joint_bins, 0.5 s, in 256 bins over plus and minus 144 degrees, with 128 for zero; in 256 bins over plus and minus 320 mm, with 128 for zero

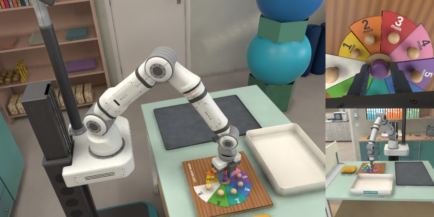R joints 26 41 104 0 35 -134, 535 -236 51, -1 0 -100, 95 30 -1, 36. Torso joints 550. Base. Camera 199 -983 1005, 10 80 -59, 98 -18 -6

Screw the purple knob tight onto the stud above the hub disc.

128 128 128 128 128 163 50 128 128 128 128
